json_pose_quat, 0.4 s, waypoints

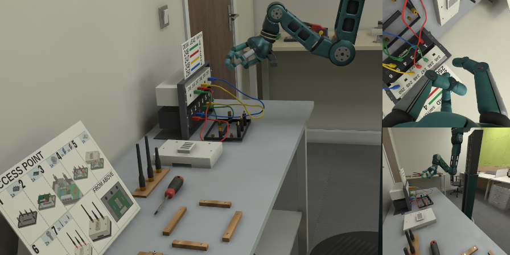R 408 292 1061, 52 69 -50, 18 48 86, 35, tips 0 30 107, 20 12 152, -21 12 152. Base. Camera -857 1804 1556, 66 -67 -34, -73 -68 -8
{"arm": {"position": [0.408, 0.292, 1.061], "rotation": [0.191, 0.215, 0.839, 0.462], "gripper": 0.035, "thumb": [0.000, 0.030, 0.107], "index": [0.020, 0.012, 0.152], "middle": [-0.021, 0.012, 0.152]}, "base": [0.000, 0.000, 0.000]}

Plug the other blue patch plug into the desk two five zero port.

{"arm": {"position": [0.409, 0.293, 1.065], "rotation": [0.192, 0.209, 0.839, 0.464], "index": [0.021, 0.012, 0.151]}}
